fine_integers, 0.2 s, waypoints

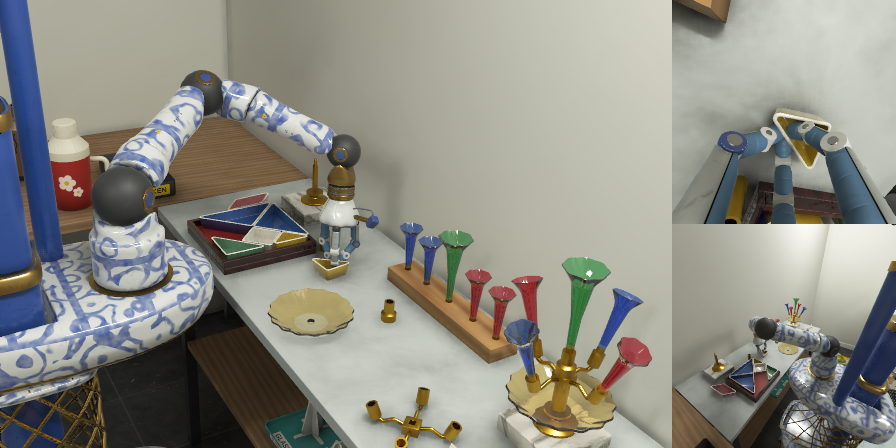R 513 0 27, -9 -11 -99, -99 15 8, 1, tips 0 -8 146, 9 6 147, -6 2 146. Base. Camera -285 -1325 893, 46 77 -45, 87 -50 3
51277,-46,2709,19584,-22736,304,83,0,-784,14576,922,553,14714,-621,238,14630,0,0,0

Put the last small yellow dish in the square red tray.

51278,-38,3765,19584,-22739,304,3510,0,1813,12802,-2529,-1546,11529,2529,-1437,11679,-15,-12,-5
